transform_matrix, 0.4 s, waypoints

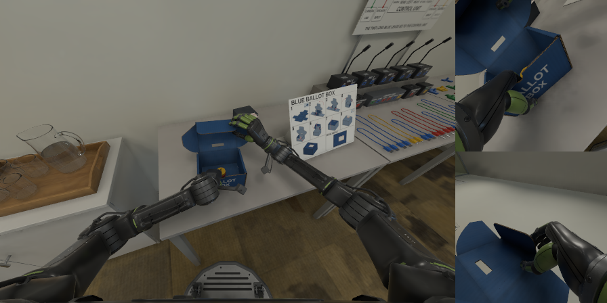R 594 -26 201, 56 82 -12, -12 23 97, 41, tips 16 14 125, 22 69 126, 3 71 125, -12 71 122, -28 72 109. L 426 43 16, 7 0 -100, -100 3 -7, 0, tips 16 -40 124, 21 -53 125, 4 -50 124, -12 -48 121, -27 -49 108. Base. Head 0 46. Camera 100 -1 571, 69 0 -72, 0 -100 0
right matrix: -0.823 -0.119 0.556 0.594 0.522 0.227 0.822 -0.026 -0.224 0.967 -0.125 0.201; gripper: 0.041; thumb: 0.016 0.014 0.125; index: 0.022 0.069 0.126; middle: 0.003 0.071 0.125; ring: -0.012 0.071 0.122; little: -0.028 0.072 0.109
left matrix: -0.029 -0.997 0.068 0.426 -1.000 0.029 -0.002 0.043 0.000 -0.068 -0.998 0.016; gripper: 0.000; thumb: 0.016 -0.040 0.124; index: 0.021 -0.053 0.125; middle: 0.004 -0.050 0.124; ring: -0.012 -0.048 0.121; little: -0.027 -0.049 0.108
base: 0.000 0.000 0.000
head: -0.001 0.803

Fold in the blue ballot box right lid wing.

right matrix: -0.823 -0.118 0.556 0.596 0.522 0.227 0.822 -0.026 -0.223 0.967 -0.125 0.200; gripper: 0.038; thumb: 0.009 0.014 0.125; index: 0.021 0.062 0.124; middle: 0.004 0.070 0.125; ring: -0.012 0.071 0.121; little: -0.028 0.071 0.109
left matrix: -0.034 -0.998 0.048 0.422 -0.999 0.034 0.011 0.045 -0.013 -0.048 -0.999 0.004; thumb: 0.021 -0.079 0.100; index: 0.019 -0.033 0.115; middle: 0.005 -0.041 0.119; ring: -0.012 -0.046 0.119; little: -0.027 -0.049 0.109
head: -0.004 0.803
